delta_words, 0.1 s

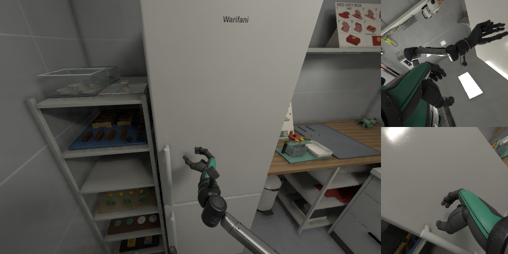R 6 364 462, -68 1 74, 74 -1 68, 44, tips 15 18 124, 24 76 125, 7 77 125, -10 40 66, -21 39 60. L -76 392 157, 15 -97 19, -97 -18 -15, 60, tips 15 -9 125, 21 -84 125, 4 -84 125, -12 -85 122, -26 -83 111. Base. Head 0 28. Camera 1534, 0 47 88, 100 0 0

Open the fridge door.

R right 1 away 1 tipaway 0 open 1t500500500r500500500l500500500 L right 1 away 1 open 1t500500500i500499500m500500500r500500500l499497499 B491516513
